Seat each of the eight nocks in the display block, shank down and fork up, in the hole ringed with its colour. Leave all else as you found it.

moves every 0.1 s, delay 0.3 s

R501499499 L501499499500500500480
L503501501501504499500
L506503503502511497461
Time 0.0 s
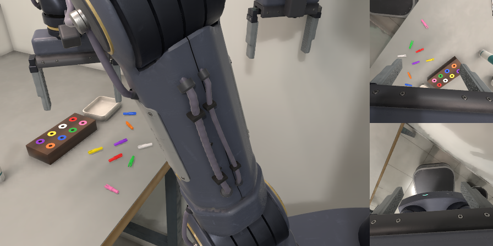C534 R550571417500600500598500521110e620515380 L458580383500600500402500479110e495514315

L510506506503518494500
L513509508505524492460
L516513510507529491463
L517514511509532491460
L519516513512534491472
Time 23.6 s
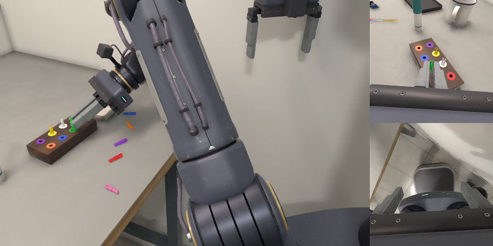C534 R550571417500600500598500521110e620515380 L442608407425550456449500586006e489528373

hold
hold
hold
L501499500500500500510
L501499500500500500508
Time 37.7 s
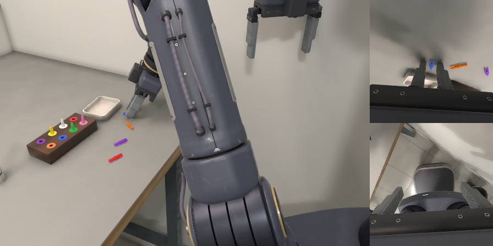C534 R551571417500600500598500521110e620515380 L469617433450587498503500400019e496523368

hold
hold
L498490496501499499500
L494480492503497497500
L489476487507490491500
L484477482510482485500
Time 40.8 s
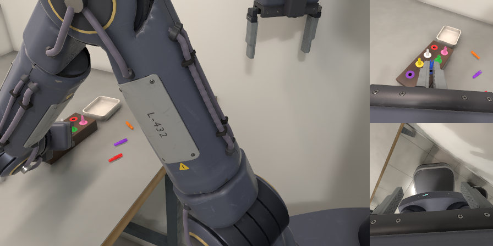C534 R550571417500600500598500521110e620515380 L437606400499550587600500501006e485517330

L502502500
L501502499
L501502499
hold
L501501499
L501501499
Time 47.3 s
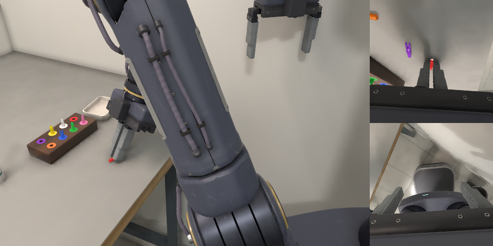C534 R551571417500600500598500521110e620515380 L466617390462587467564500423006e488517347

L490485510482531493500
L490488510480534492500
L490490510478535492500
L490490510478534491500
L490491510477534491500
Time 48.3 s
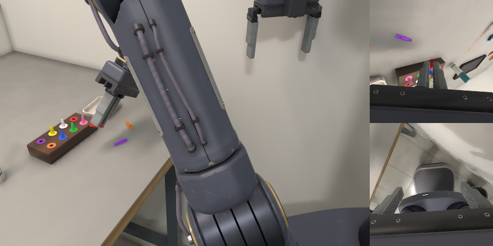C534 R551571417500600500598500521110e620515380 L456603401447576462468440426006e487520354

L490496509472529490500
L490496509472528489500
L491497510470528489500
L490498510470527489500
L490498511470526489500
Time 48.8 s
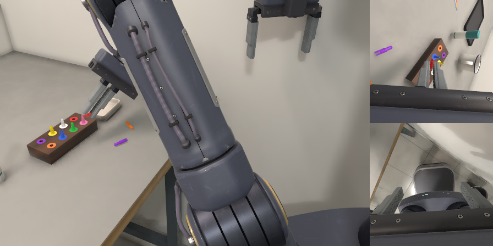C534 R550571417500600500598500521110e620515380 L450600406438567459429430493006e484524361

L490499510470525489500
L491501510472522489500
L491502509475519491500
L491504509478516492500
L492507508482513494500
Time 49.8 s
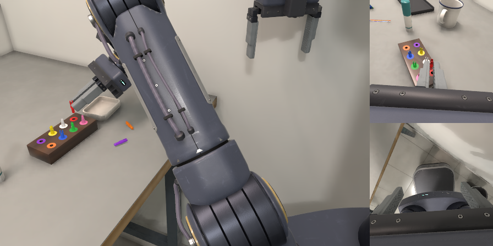C534 R550571417500600500598500521110e620515380 L440604418426551456449500586006e482535376

hold
hold
L501501499
L501503499
L500503499
L500502499
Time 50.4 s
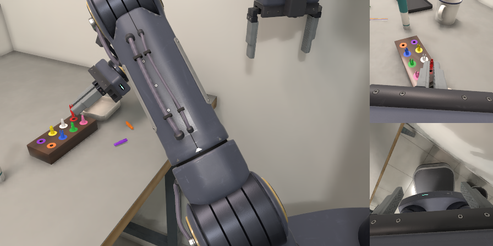C534 R551571417500600500598500521110e620515380 L439606418425550457450500586006e482535377

L501501499
L501501499
L501501500
L501502500
hold
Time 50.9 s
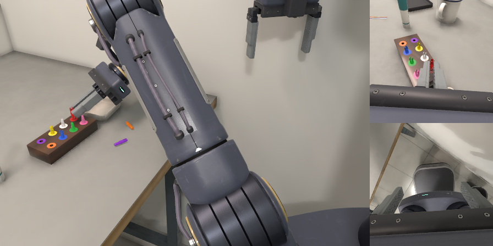C534 R550571417500600500598500521110e620515380 L439608418425550457450500586006e482536377

L500501499
hold
hold
hold
L501499499500500500510
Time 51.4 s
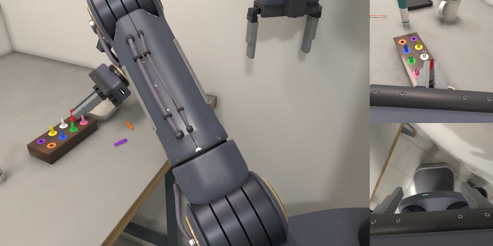C534 R550571417500600500598500521110e620515380 L439609418425550457450500586006e481536378

L501499499500500500508
hold
hold
hold
hold
hold
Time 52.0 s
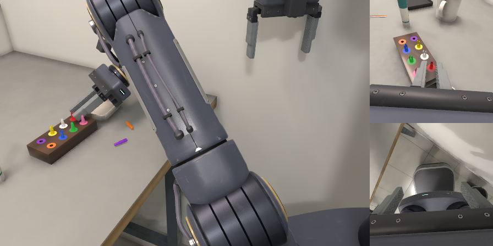C534 R550571417500600500598500521110e620515380 L439609418425550456450500586016e481536378

hold
L503488500e498498496
L506476500502498501500
L509470498510493504500
L513470496519488507500
L514475494526482509500
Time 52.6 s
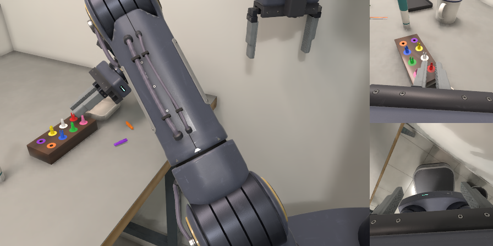C534 R550571417500600500598500521110e620515380 L440604418425550456449499586014e481535376

L513481494530478511505
L512486494530476511500
L511490494530476511500
L511492494530475511500
L511494493529474511500
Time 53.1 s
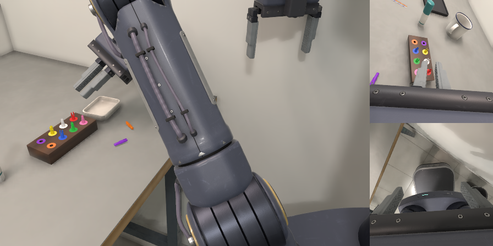C534 R551571417500600500598500521110e620515380 L446593416430558458430458558014e484528369

L511496494528473511500
L511497494529472510500
L511498494528471510500
L510499493526471510500
L510501493526470510500
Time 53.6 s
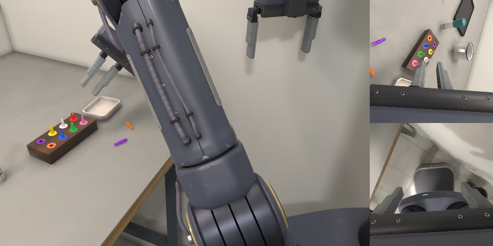C534 R551571417500600500598500521110e620515380 L453589413438568461433428480019e487523362

L510502494525470509500
L511502494525469509500
L511504493524468509500
L511506493523468508500e499497491
L511507493522468508500e498497491
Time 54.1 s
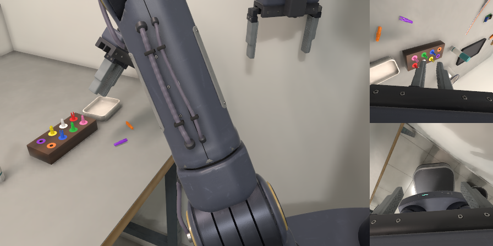C534 R551571417500600500598500521110e620515380 L458590409447577464475445420019e489520356

L510509493522467508500
L510512493520468507500
L511517493518470506500
L510520494515474506500
L509524494510482504500
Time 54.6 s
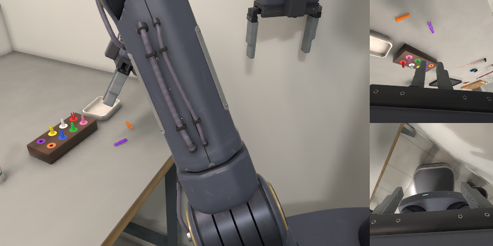C534 R551571417500600500598500521110e620515380 L463596406457584467536483408019e489518352

L507527495505490502500
L504524497
L502517499
L501509499
L501502499501500500500
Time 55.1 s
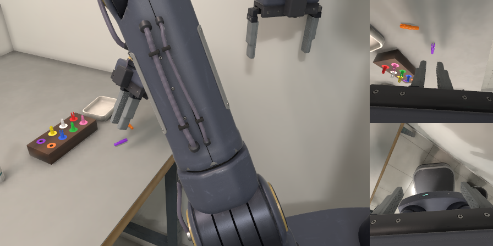C534 R551571417500600500598500521110e620515380 L467609404460586469562500421019e489519354

hold
hold
L500505500
L500511499
L500512499
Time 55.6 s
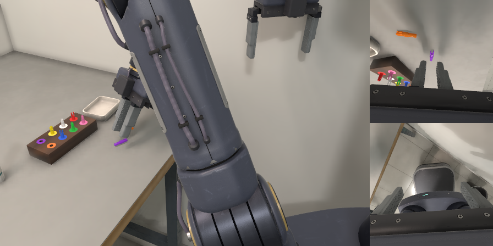C534 R551571417500600500598500521110e620515380 L467611403460587469562500421019e489519355

L500509499
L501505499
L501503500
hold
hold
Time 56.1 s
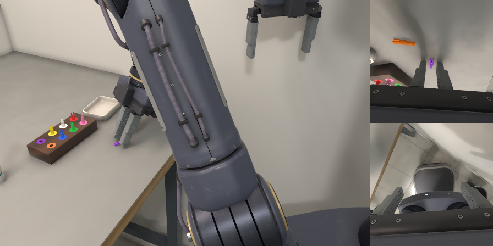C534 R550571417500600500598500521110e620515380 L467617403460587469562500421019e489520357

L500500499500500500481
hold
hold
hold
hold
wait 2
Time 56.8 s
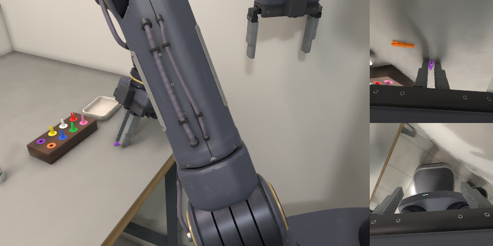C534 R551571417500600500598500521110e620515380 L467617403461587469562500421007e489520358

hold
L498490499499504499500
L494481498498509498500
L491480497496518497500
L489484497492527496500
L488486497489534496500
L488488497488537497500
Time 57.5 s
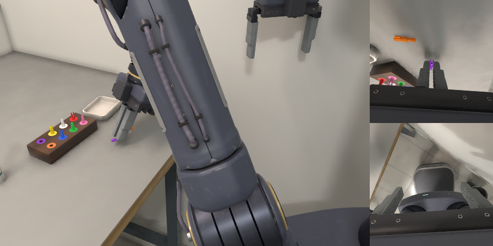C534 R550571417500600500598500521110e620515380 L465612403459587471554497416006e488519353

L488490497487538498500
L488492497486538498500
L489493497485538499500
L490493497485537500500
L489493497484537501500
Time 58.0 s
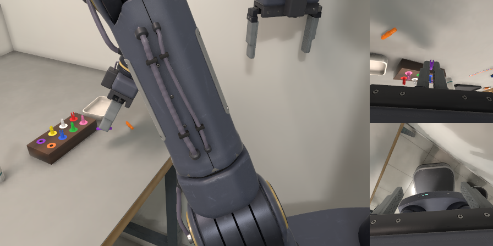C534 R551571417500600500598500521110e620515380 L459606402450585482497477403006e488517345

L489494497483537503500
L489494498483537504500
L489494498482537505500
L489495497481535506500
L489496497480535508500
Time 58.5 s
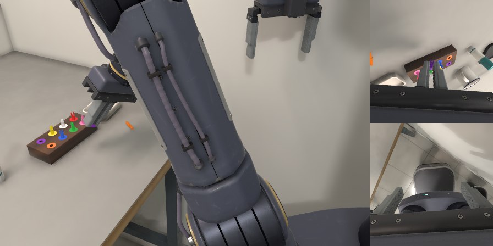C534 R550571417500600500598500521110e620515380 L452603401441581496437451439006e488515336

L489496497480534509500
L490496497480534510500
L490496497479533511500
L489497497478533512500
L488497497478533513500
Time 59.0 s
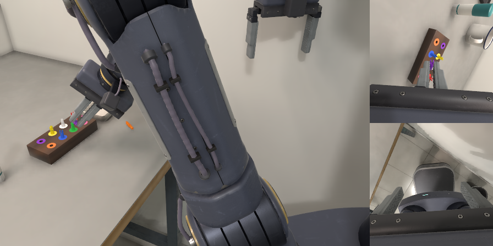C534 R550571417500600500598500521110e620515380 L445601400433573512429432519006e490514326

L489498497478531514500
L489498497477530515500
L488498498477530516500
L488499497477529517500
L489500497478526518500
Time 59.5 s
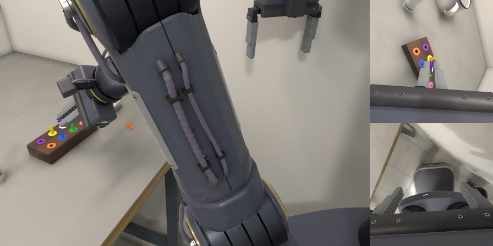C534 R550571417500600500598500521110e620515380 L439600399428564526476441577006e492514321

L490501497480523517500
L489503497482520516500
L490505497485517514500
L491506498489512510500
L493510498493507506500
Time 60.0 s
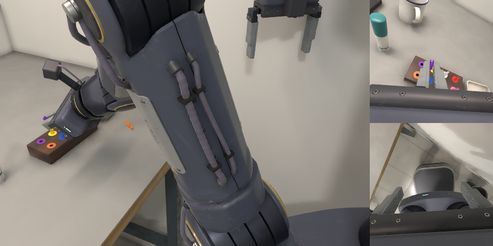C534 R550571417500600500598500521110e620515380 L433600398425555538530477593006e492514320

L496511498
L498507498
hold
L501499499
hold
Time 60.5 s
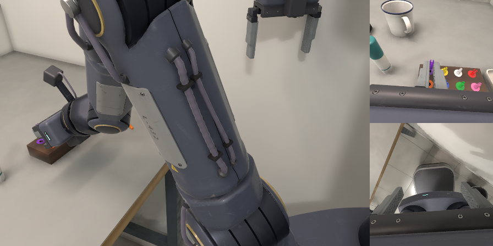C534 R550571417500600500598500521110e620515380 L428605397425550543550500587006e489515326

hold
L501501500
L500503500
L500503500
L501502500
L501501499
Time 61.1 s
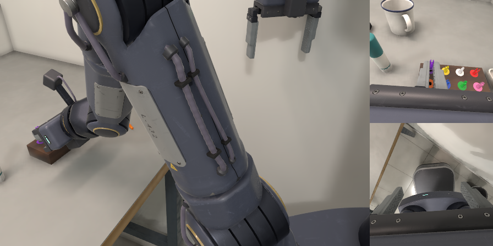C534 R550571417500600500598500521110e620515380 L427606397425550543549500587006e489515327

L501501499
L501501499
L501502499
L501502499
L501501500
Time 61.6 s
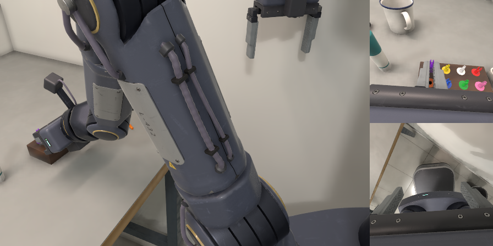C534 R550571417500600500598500521110e620515380 L427608397425550543549500587006e488515328

hold
hold
L500499499
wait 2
L501499499500500500510
L501499499500500500508
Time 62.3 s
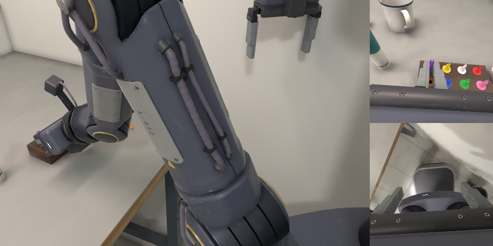C534 R550571417500600500598500521110e620515380 L427609397425550543550500587006e488515329

hold
hold
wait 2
L507490501
L513482502
L517482504497500499500
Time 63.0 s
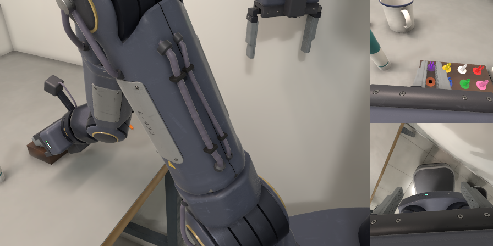C534 R550571417500600500598500521110e620515380 L427609397425550543550500587014e488515329

L518487506494500496500
L517491507491500493500
L515493506489500491505
L514495507486501489500
L515496507484502487500
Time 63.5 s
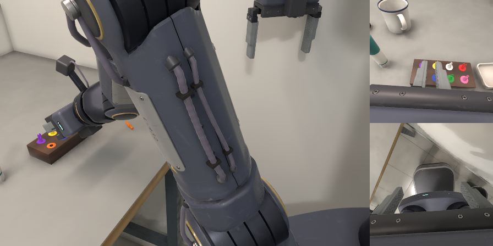C534 R550571417500600500598500521110e620515380 L435602399427556540549503587014e491514322

L517498508482503485500
L518499508480503482500
L520499509477505477500
L522499511475506473500
L524501512475507471500
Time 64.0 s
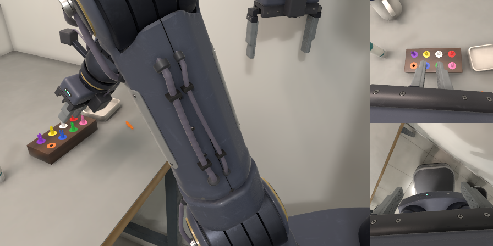C534 R550571417500600500598500521110e620515380 L443600404447583518555517582019e490514326

L524502512476508470500e479519553
L524503513478508469500
L524505513480507469500
L526508514483506471500
L525510514487504477500
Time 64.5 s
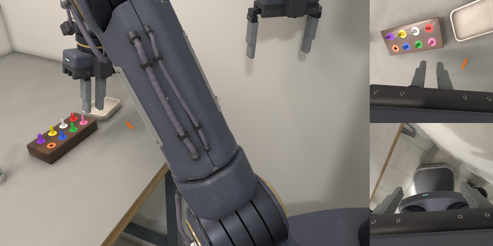C534 R551571417500600500598500521110e620515380 L455600410492598483573517566019e483519346

L524514513492502486500
L521517511
L514516506
L507514503
L502508501
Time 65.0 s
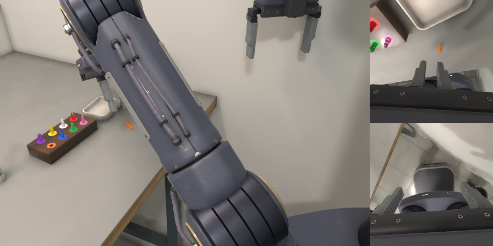C534 R550571417500600500598500521110e620515380 L469607419529587459582500557019e475535371

hold
L501499499500500500500
hold
L501500499
L500506499
L500511499
L501511499
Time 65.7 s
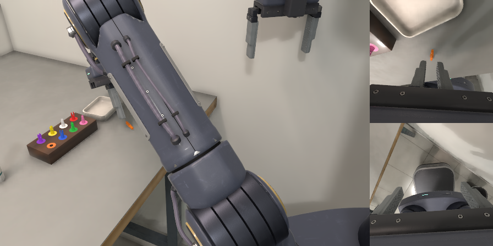C534 R550571417500600500598500521110e620515380 L470611420528587459582500557019e475536372

L501509499
L501506499
L501503500
L501501500
hold
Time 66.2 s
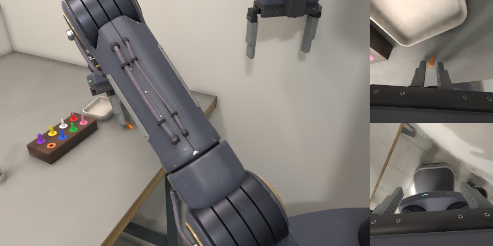C534 R550571417500600500598500521110e620515380 L470616420529587459582500557019e474538373

L501500499500501500480
hold
hold
hold
hold
hold
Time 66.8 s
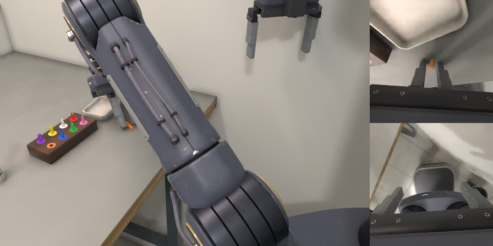C534 R550571417500600500598500521110e620515380 L470617420528587459583500556008e474538373

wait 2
L497489497501499502500
L492478493502498506500
L486474488505496517500
L480476483508493527500
L476478480513491533500
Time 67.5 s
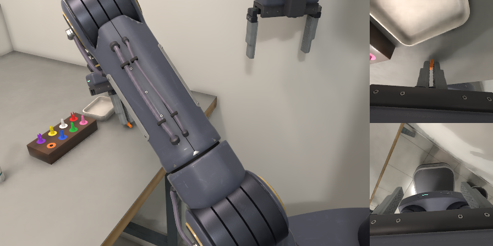C534 R550571417500600500598500521110e620515380 L468613418525588460582502558006e475535370

L474482479516490536500
L474486480519489536500
L475488481521489534500
L475491480523490532500
L475493481525491530500
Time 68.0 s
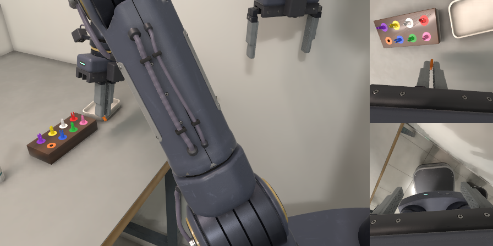C534 R551571417500600500598500521110e620515380 L455602408473595485559529575006e486518345

L477496482524493526500
L479498483522495523500
L483500486519497518500
L485502489516498514500
L487504490513499511500
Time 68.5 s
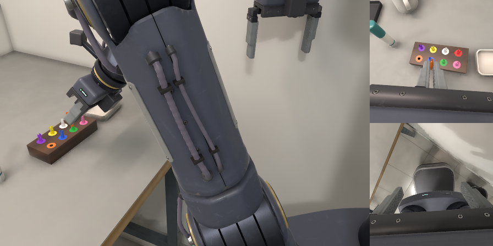C534 R550571417500600500598500521110e620515380 L442600398428568515534515593006e491515326

L489507491510499508500
L493510493
L495511495502500501500
L498508497
hold
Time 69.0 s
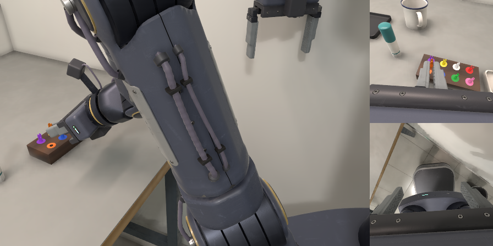C534 R550571417500600500598500521110e620515380 L435604394418550526530500595006e490515327

hold
hold
L500500500
L500502500
L500502500
L500502499
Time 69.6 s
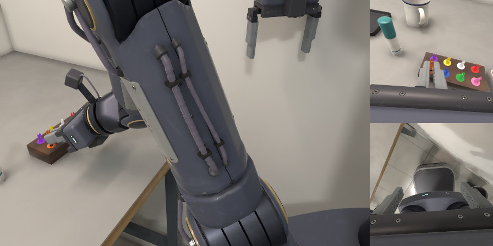C534 R550571417500600500598500521110e620515380 L434606393418550527531499595006e489515329

L500501499
L501501499
L501501500
L501502500
L501502499
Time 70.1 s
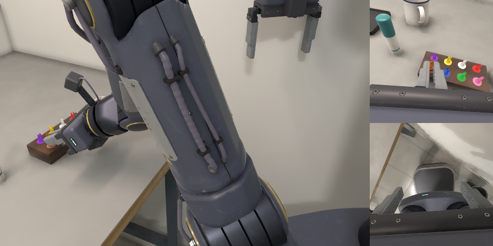C534 R550571417500600500598500521110e620515380 L434607393418550527531499595006e489515331

L501501499
hold
hold
L501499499500500500510
L501499499500500500508
hold
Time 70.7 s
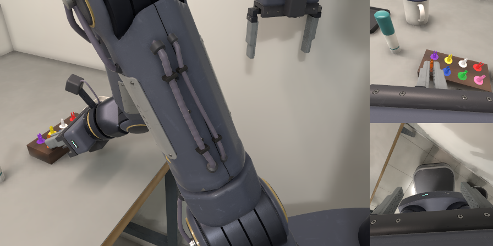C534 R550571417500600500598500521110e620515380 L434609393418550527530500595006e488516332

hold
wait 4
L504490499
L508479497
L511470496
L512468495500500501530
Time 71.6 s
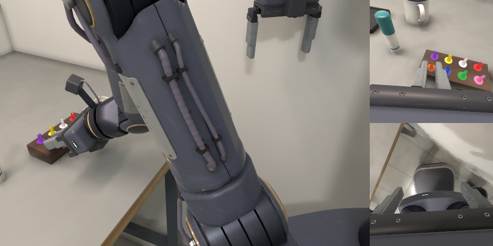C534 R550571417500600500598500521110e620515380 L434608393418550526530500595014e489515330

L512470496
L510474497
L506479498
L504484498
L502491498
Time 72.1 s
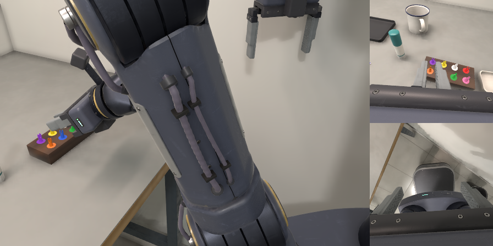C534 R550571417500600500598500521110e620515380 L440593391417550527531500595023e493515313

L501496499
hold
hold
hold
hold
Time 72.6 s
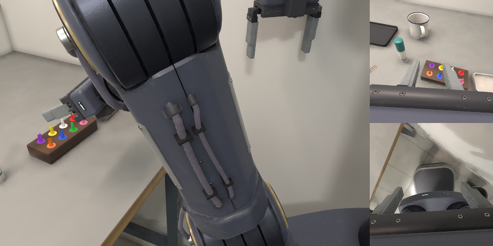C534 R550571417500600500598500521110e620515380 L441587391417550527531500595044e494516310

hold
hold
hold
hold
hold
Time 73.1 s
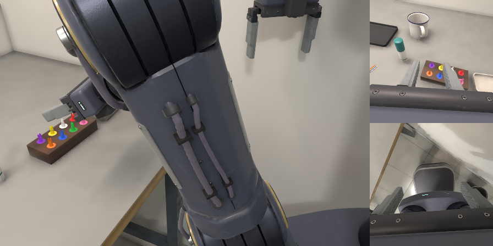C534 R550571417500600500598500521110e620515380 L441587391417550527531500595044e494516310

hold
hold
hold
hold
hold
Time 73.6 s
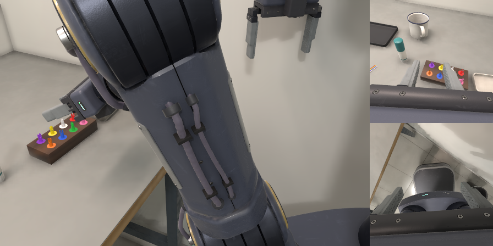C534 R550571417500600500598500521110e620515380 L441587391417550527531500595044e494516310

done
